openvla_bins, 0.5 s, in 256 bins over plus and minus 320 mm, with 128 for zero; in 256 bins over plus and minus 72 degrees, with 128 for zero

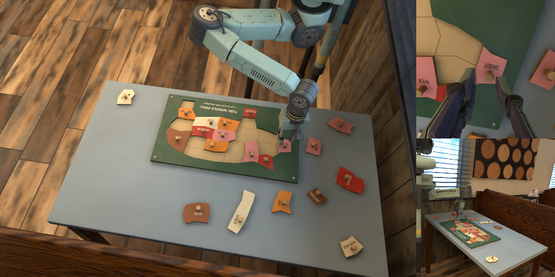R 276 -2 1160, -1 51 86, 100 -4 4, 28. Base. Camera 1069, 0 -51 -86

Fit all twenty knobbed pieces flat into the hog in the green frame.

165 129 132 128 131 133 60 128 128 128
